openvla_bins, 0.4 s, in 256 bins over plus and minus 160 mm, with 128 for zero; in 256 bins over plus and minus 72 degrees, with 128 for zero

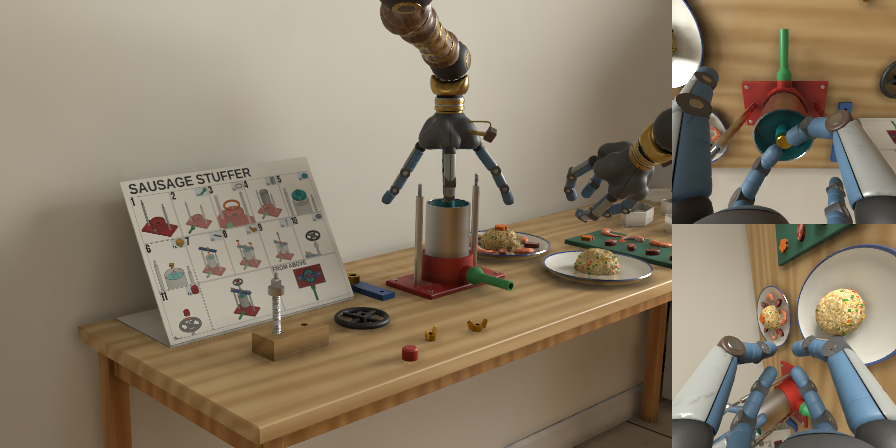R 521 -46 2000, -38 45 80, -35 73 -58, 37, tips 0 -28 179, 29 0 179, 0 29 179, -29 0 179. L 231 -51 1965, 2 97 23, -8 23 -97, 16, tips 0 18 162, 121 0 175, 0 -17 162, -126 0 173. Base. Camera 591, 0 -97 -24

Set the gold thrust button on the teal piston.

128 128 128 128 128 128 49 128 128 128 128 128 128 128 128 128 128 128 128 128 129 128 128 128 128 15 128 128 129 128 128 128 128 127 128 130 128 130 128 128 128
